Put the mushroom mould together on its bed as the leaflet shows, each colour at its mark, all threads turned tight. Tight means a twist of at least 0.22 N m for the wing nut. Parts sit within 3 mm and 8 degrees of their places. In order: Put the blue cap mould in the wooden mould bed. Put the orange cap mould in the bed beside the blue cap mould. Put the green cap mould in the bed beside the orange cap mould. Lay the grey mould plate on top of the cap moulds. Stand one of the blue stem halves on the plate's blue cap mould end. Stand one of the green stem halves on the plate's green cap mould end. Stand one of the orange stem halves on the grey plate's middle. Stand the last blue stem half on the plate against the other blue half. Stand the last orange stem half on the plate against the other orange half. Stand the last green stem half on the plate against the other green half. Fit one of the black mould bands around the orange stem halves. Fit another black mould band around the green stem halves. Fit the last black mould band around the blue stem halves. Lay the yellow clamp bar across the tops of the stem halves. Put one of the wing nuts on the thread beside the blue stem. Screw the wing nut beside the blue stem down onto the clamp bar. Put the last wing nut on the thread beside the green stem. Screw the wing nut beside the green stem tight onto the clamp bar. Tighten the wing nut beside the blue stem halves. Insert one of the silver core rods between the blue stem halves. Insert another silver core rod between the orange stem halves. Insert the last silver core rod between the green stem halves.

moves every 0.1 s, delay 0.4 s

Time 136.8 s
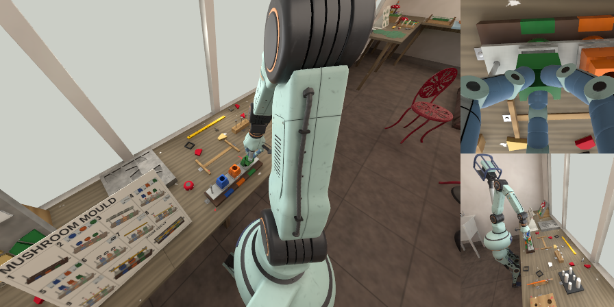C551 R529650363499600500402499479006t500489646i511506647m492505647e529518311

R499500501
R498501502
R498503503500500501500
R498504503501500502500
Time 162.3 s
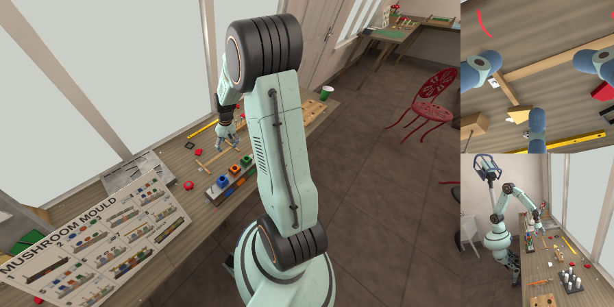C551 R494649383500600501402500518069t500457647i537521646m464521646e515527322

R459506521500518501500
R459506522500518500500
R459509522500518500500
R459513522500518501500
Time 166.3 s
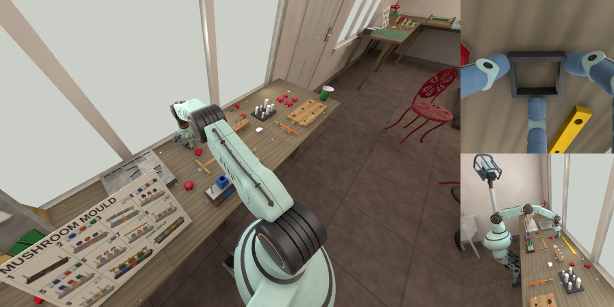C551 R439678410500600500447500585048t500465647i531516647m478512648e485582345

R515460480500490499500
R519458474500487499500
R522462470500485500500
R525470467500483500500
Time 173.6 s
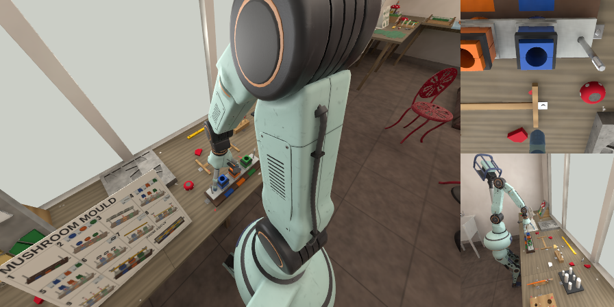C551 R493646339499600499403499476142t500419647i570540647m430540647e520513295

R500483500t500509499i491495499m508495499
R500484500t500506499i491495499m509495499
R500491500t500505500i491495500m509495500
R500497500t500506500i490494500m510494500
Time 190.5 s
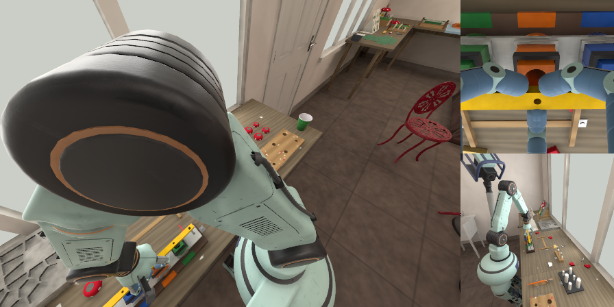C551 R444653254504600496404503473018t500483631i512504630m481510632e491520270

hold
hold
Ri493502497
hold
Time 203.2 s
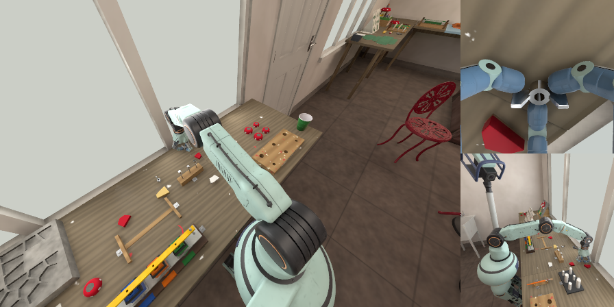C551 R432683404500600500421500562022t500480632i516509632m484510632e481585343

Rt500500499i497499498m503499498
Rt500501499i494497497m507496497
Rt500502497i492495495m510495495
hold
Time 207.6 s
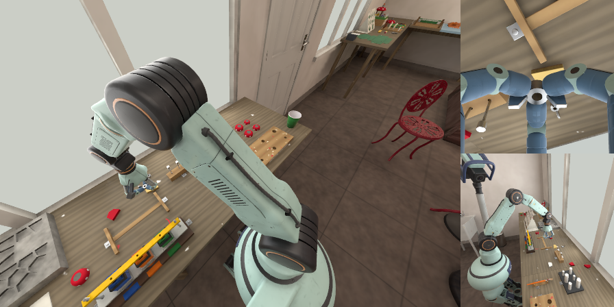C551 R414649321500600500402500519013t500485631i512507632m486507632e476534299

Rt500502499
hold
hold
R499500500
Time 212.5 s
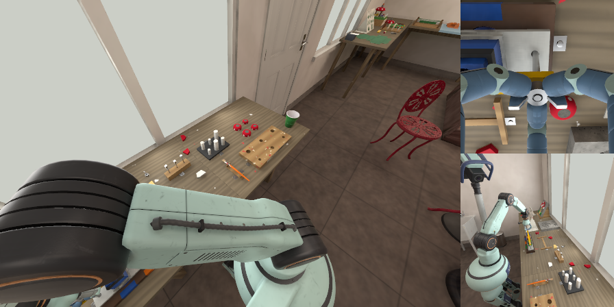C551 R398656236499600498404498472013t500486631i512507632m486508632e466542259

hold
R500500500499519500500
R500500500499539500500
R499500500500545500500i492499496
R499500500500545500500
R499500500500546501500i492500496
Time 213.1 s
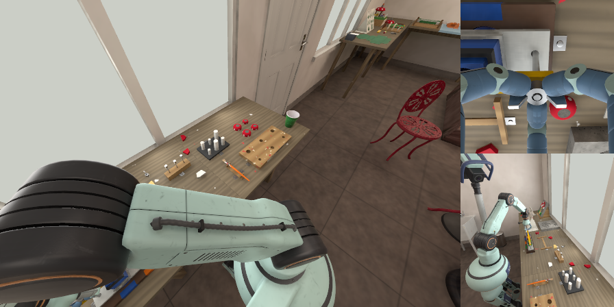C551 R398656236499600498403498475013t500485632i512507632m486508632e466542259

R499500500500547501500
R498500501499546500500
R498500501499543500500
R499500501500527500500t500502499
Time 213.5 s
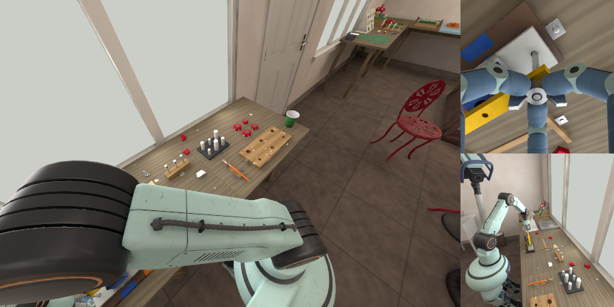C551 R397656236498600499409498541013t500485632i512506632m487508632e466542258

hold
R499500500500501500500m509496495
hold
Rt500502499i494500497m507497496
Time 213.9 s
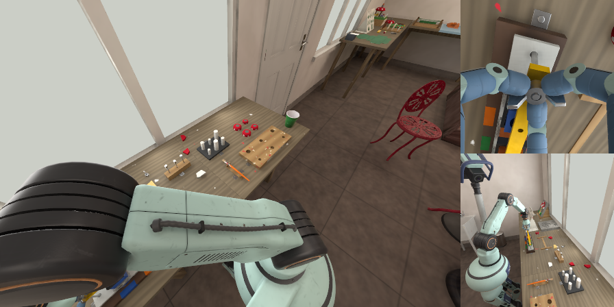C551 R397656236497600500452498588013t500485632i512506632m487507632e466542258

R499500501500500499500t500501500i498500499m502499499
R499500501499500497500t500499500i501501500m499501500
R499498500t500497500i503502500m498502500
R499496500t500495500i504503500m496503500
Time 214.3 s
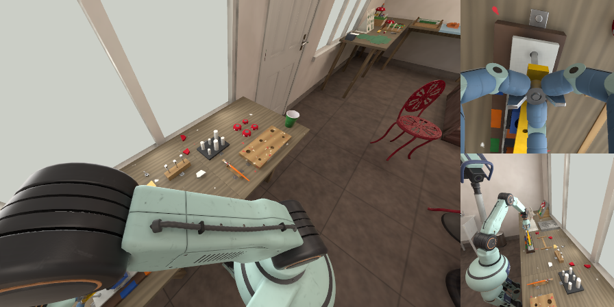C551 R397656236497600501455498589013t500485632i512506632m487507632e466542258

R499491500500499500500t500484501i516510500m486509500
R500487500500497500500i513509500m488508500
R501486500500484500500t500490501m491505500
R501488500500470500500t500497500i503503500m497502500
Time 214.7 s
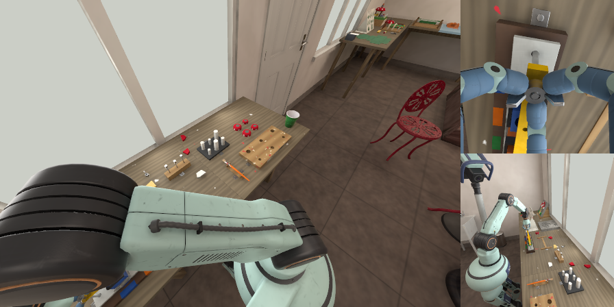C551 R397655236500600500455500589018t500482632i514507632m484509632e465543258

R497493505500463500500t500500499
R493498510501462500500
R492500512501462500500
R494502510500462500500
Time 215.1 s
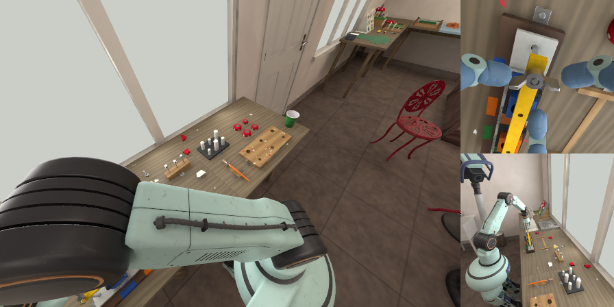C551 R397650236500600500441500580047t500468634i527515632m473516632e467541259

R497509502500462500500
R498514494501469500500
R501510493500503500500
R503504495500540500500
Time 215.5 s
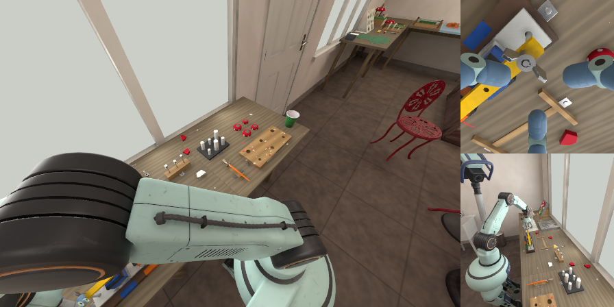C551 R394649240500600500407500536048t500468633i527516632m472516632e467541260

R502500498500557500500
R499500500499560500500
R496500504499560500500
R495500508500560500500
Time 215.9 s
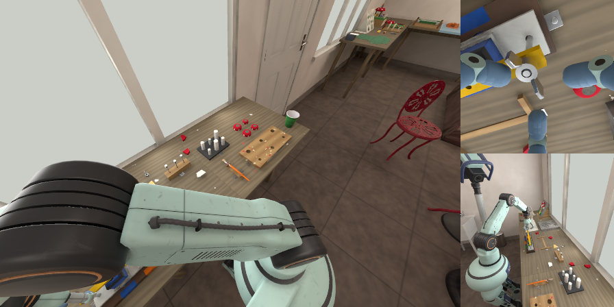C551 R394653239500600500402500521048t500468633i527516632m472516632e465544260

R499500513500559500500
R502498515500552500500
R497491508500510500500
R490486501500466500500t500503499
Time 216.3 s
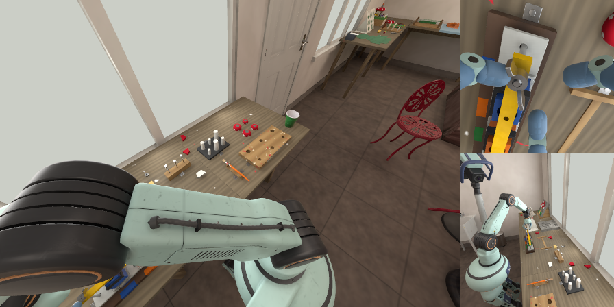C551 R394653240500600500455500589048t500467633i527516632m472516632e465544260

R493490498500445500500
R501497499501441500500
R507499499501440500500
R508501497500439500500t500499500
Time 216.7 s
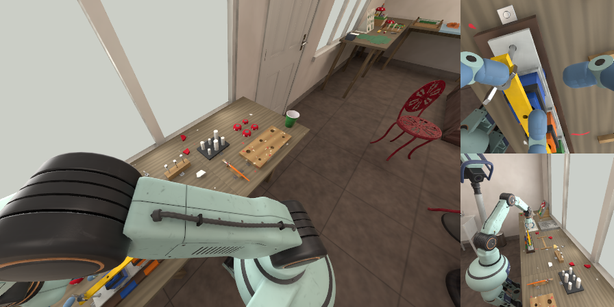C551 R393651243500600500492500600049t500467633i527516632m472516632e465543262

R504508492500440500500
R499514488500449500500
R500511489500491500500
R503504494500535500500
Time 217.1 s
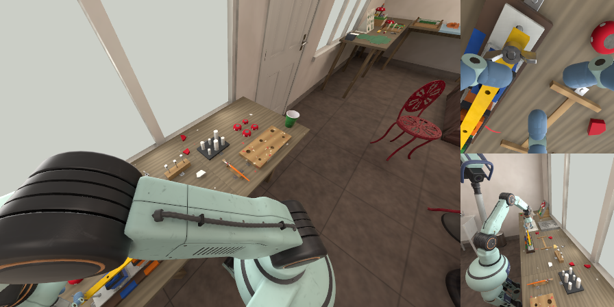C551 R394649243500600500417500556047t500469632i527516632m472516632e466542261

R502500498499555500500
R498500500499559500500
R496500504500560500500
R496500508500561500500
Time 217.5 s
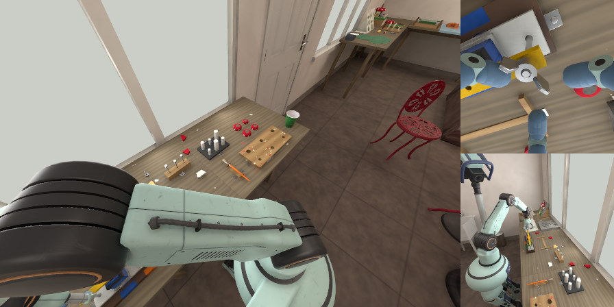C551 R394653239500600500402500522048t500468632i527516632m472516632e465544259

R499500513500560500500
R502498515500551500500t500502500
R496492508500509501500
R490486501500466500500
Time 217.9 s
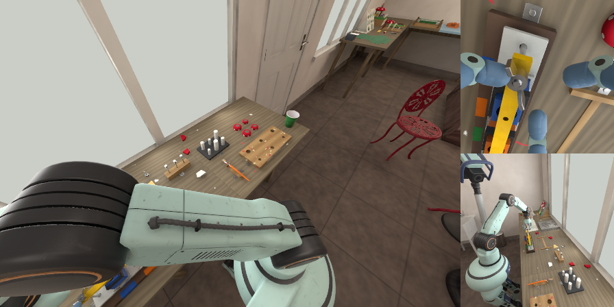C551 R394653240500600500455500589048t500467632i527516632m472516632e465544260

R494489499501445500500t500503499
R501496500501441500500
R506499499500440500500t500499500
R507501496500441500500t500499500
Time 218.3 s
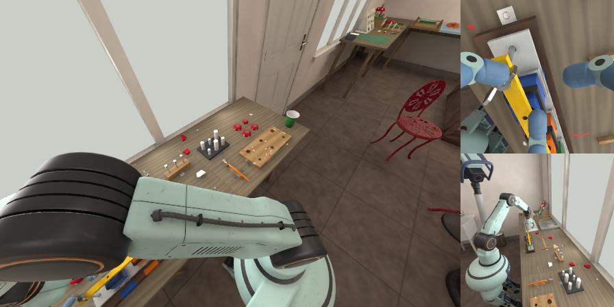C551 R393651243499600500492500600048t500467633i527516632m472516632e465543262

R504509491500440500500
R500515487501448500500
R500511490500490500500
R503504495500535500500
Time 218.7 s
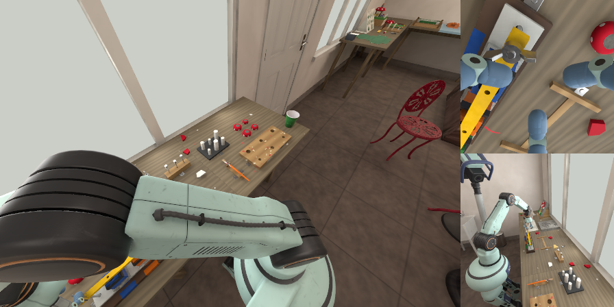C551 R393649243500600500418500557047t500468633i527516632m472516632e466542262

R502500498500556500500
R498500499499559500500
R496500503499561500500
R496500509499561500500
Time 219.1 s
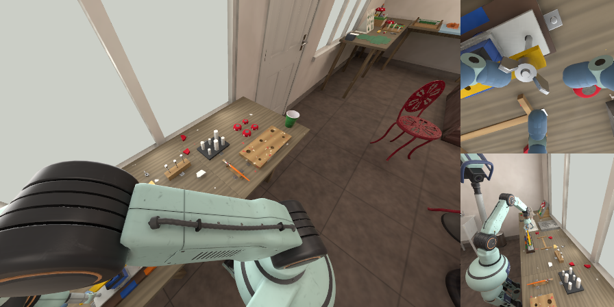C551 R394653239499600500402500522048t500468632i527516632m472516632e465544260

R499499513500560500500
R502498515500552500500
R497492508500511500500
R490486501500466500500t500503499
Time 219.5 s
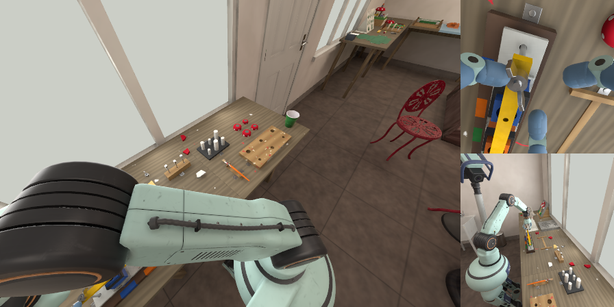C551 R394653240500600500455500589048t500467633i527516632m472516632e465544259

R493489498500445500500
R501497499500441500500
R506500499501440500500
R508501497501440500500
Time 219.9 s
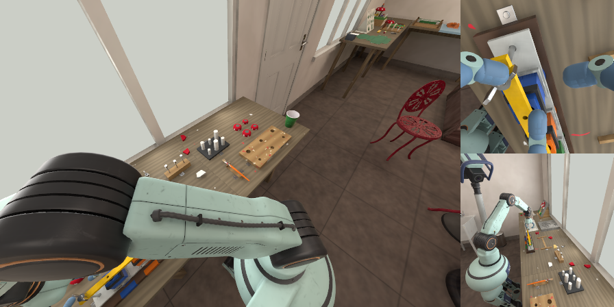C551 R393651243500600500492500600049t500467633i527516632m472516632e465543262

R504508492500441500500
R499514488500449500500t500499500
R500511490500490500500
R503504494500534500500
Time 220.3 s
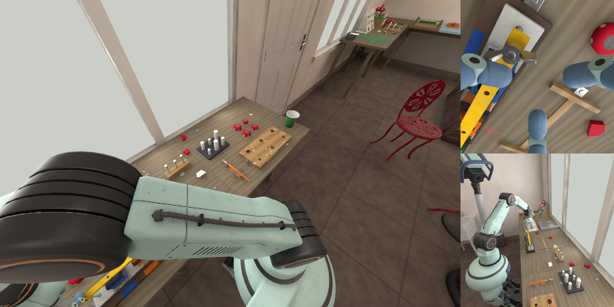C551 R393649243500600500417500556047t500469632i527516632m472516632e466542261

R502500498499556500500
R499500499499561500500
R496500503500560500500
R495500508500561500500
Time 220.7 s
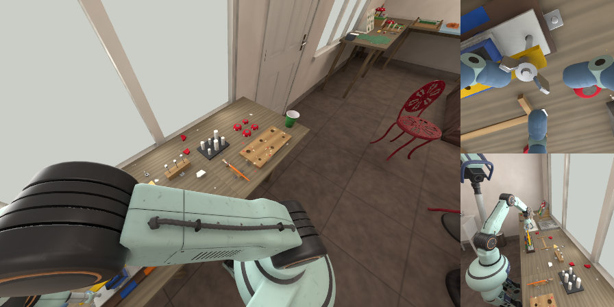C551 R394653239500600500402500520048t500468632i527516632m472516632e465544260

R499500513500560500500t500501500
R503499516500555500500t500502500
R503499511500535500500
R502500505500513500500
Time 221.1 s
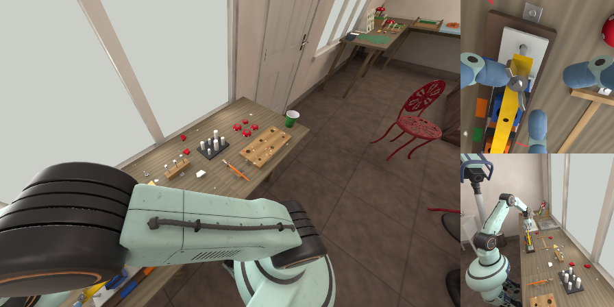C551 R394653240500600500455500589048t500467632i527516632m472516632e464544259

Rt500503499
hold
Rt500504499
hold
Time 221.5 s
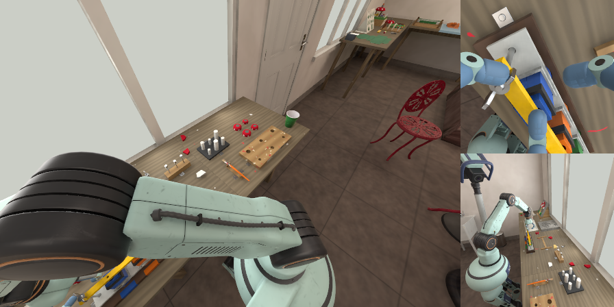C551 R395653244500600500517500598049t500466633i527516632m472516632e465543262

hold
R494492498500478500500
R489486496500456500500
R491489497500447500500
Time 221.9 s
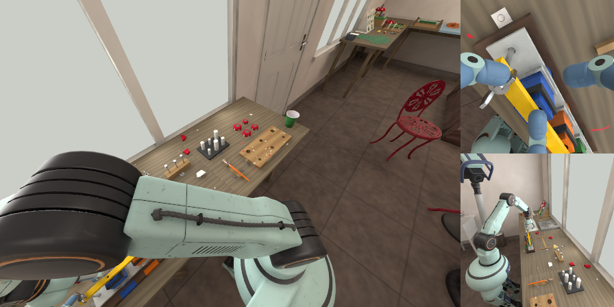C551 R395653244500600500518500598048t500467633i527516632m472516632e465543262

R496497499500448500500t500499500
R499500499500449500500t500498500
R501500497500449500500
R504500494501447500500
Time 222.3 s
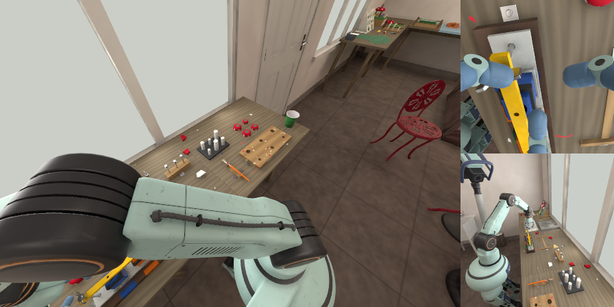C551 R392650243500600500476500597046t500470632i527516632m472516632e465543261

R505501492501447500500
R504508489500448500500
R502514488500456500500
R502512491500494500500
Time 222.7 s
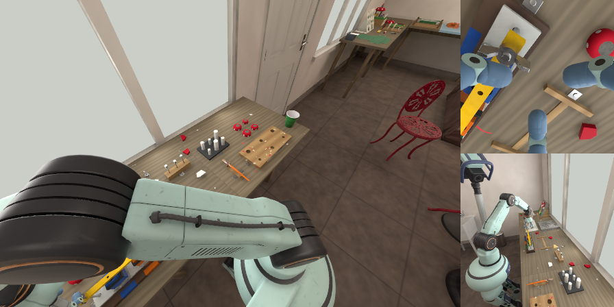C551 R392649242500600500415500553047t500468632i527516632m472516632e465543261

R504504495500536500500
R502500499499555500500
R498499500499560500500
R494500503500561500500
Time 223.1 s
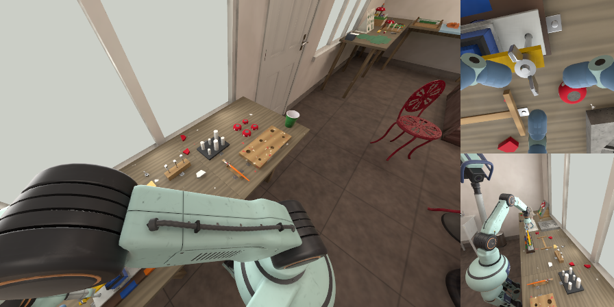C551 R393653237500600500400500490047t500468632i527516632m472516632e464544259

R494500507500560500500
R498500513500560500500
R501498515500551500500t500501500
R496492507500510500500
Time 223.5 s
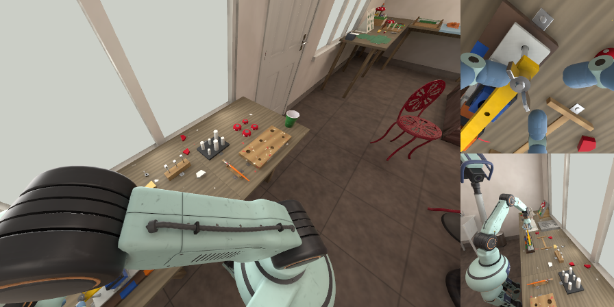C551 R393653237500600500424500565048t500468632i527516632m472516632e464545258

R491486498500465500500
R494490497500445500500
R501497500500440500500
R506499500500441500500
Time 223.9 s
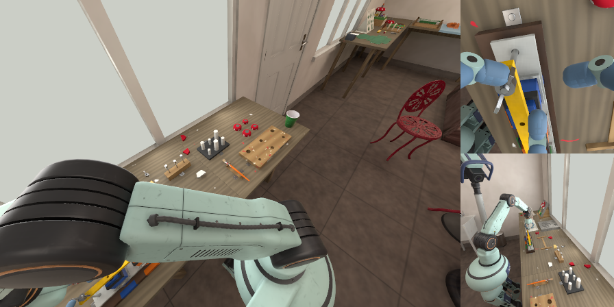C551 R393653242500600500489500599049t500467633i527516632m472516632e464545260

R508501498500441500500
R506509492501440500500
R502515487501449500500
R502511489500490500500
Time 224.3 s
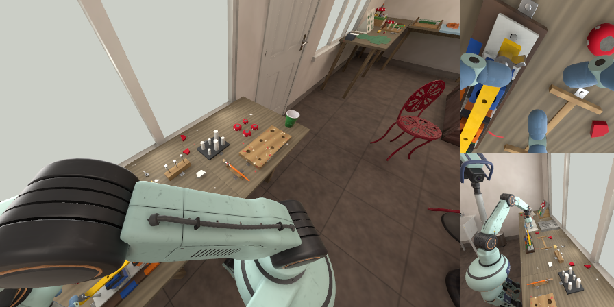C551 R391649241500600500421500561048t500468633i527516632m472516632e464544261

R504504495499534500500
R502500498499556500500
R498500499500561500500
R494500502500561500500
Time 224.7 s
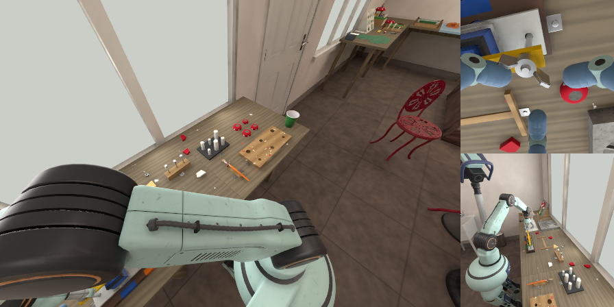C551 R393653238500600500400500491048t500468633i527516632m472516632e464544259

R494500507500560500500
R498500514500560500500
R501499516500552500500
R496492507500511500500
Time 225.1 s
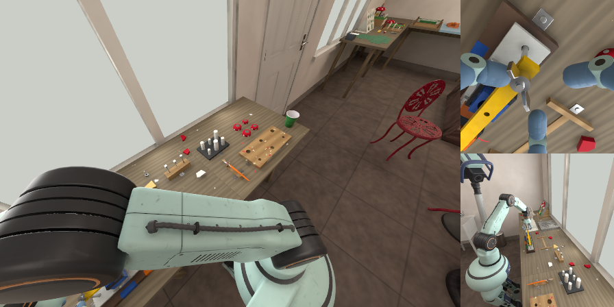C551 R393654237500600500424500565048t500468633i527516632m472516632e464545258

R491486497500465500500
R494489496500444500500
R501497500500441500500
R506499501500441500500
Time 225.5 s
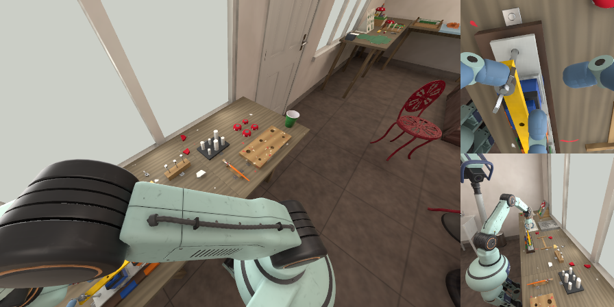C551 R393653242500600500490500599049t500467633i527516632m472516632e464545261

R508501498500440500500
R506508492501439500500
R502515487501449500500
R502512489500490500500
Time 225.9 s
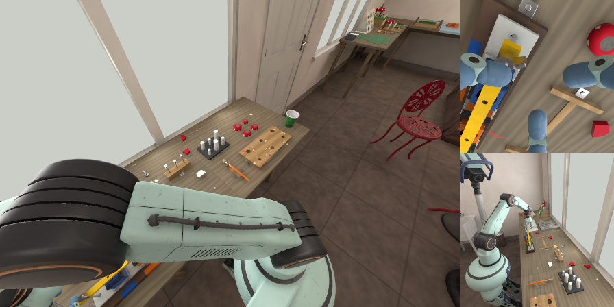C551 R391650241500600500422500562048t500468633i527516632m472516632e464544261

R503504495499535500500
R502500498499556500500
R498500499500560500500
R495500502500561500500
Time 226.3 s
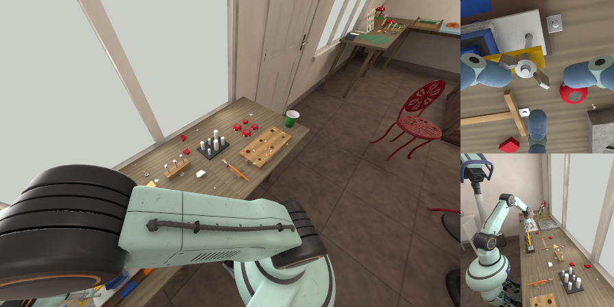C551 R393654238500600500400500491048t500468633i527516632m472516632e464544259

R494500507500561500500
R498500514500559500500
R501500516500556501500
R502500511500536501500
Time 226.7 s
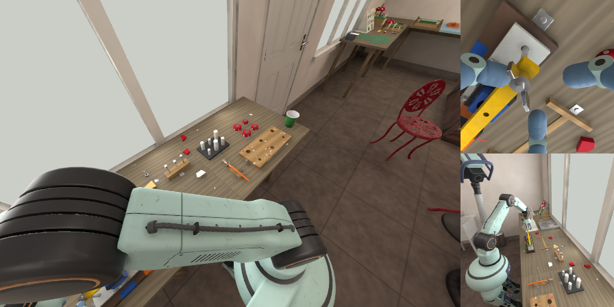C551 R393654237500600500424500565048t500468633i527516632m472516632e464545258

hold
R500500501500502500500
hold
R500498501t500501500i497498500m503498500
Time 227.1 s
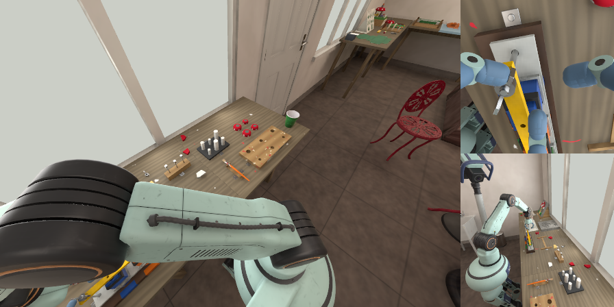C551 R393654242500600500497500600048t500467633i527516632m472516632e464545261

R500489501t500506498i493496497m507495497
R499481503500498500500t500515494i484490491m517490491
R500478513500488500500t500522489i477487483m523487483
R500482526500478499500t500520490i480488486m521488486
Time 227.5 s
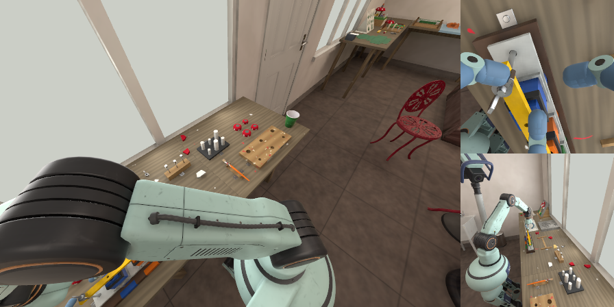C551 R393654243500600500501500600048t500467633i527516632m472516632e464544261

R500490535500470499500t500491505i512507509m488507509
R499499539500466500500i515510511
R499504539500466500500i516510511
R500506539501465500500t500495502
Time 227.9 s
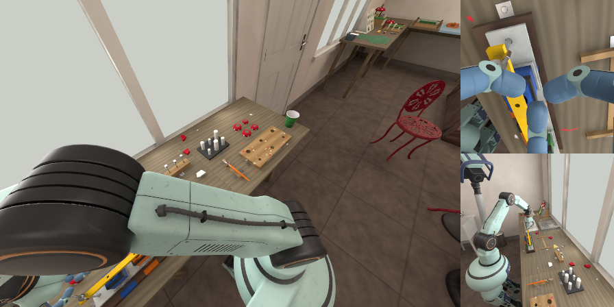C551 R393646247499600500490500599008t500484625i508505621m491505621e467541263

R500506539501465500500m497502500
R499506539501465500500
R499506539500466500500
R500506540500465500500
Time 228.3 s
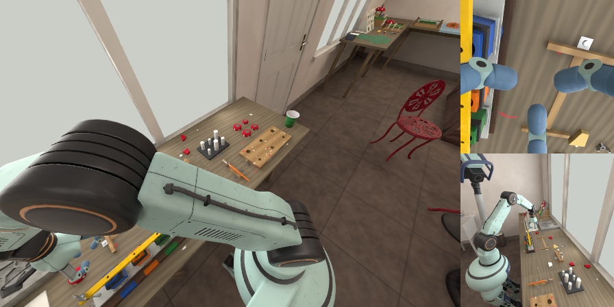C551 R392646263500600500443500582037t500472632i522513632m477513633e468539270

R500505540501465500500
R499506540501464500500
R499506540501465500500
R499506540501465500500
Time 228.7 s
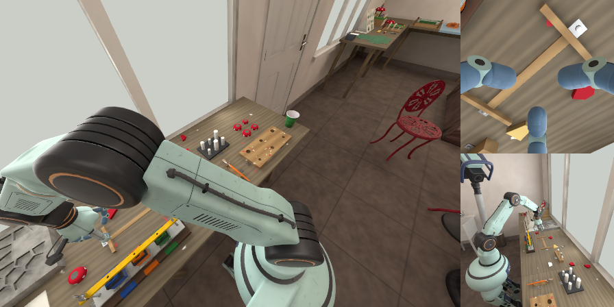C551 R392648280500600499410500543040t500472633i524514633m475514632e467541278

R499505539501465500500
R500506540501465500500
R500506539500466500500
R500505540500465500500
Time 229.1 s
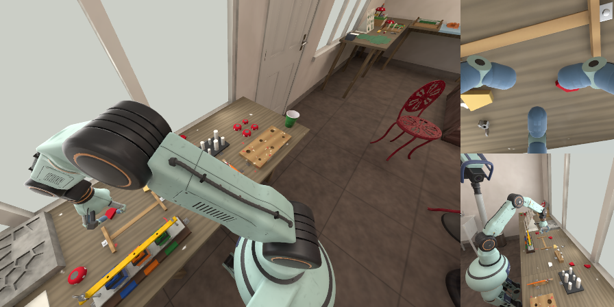C551 R392651298500600499400500492040t500472633i524514633m475514632e466544286

R499506540501465500500
R499506540501465500500
R500506539501465500500
R500506539501465500500
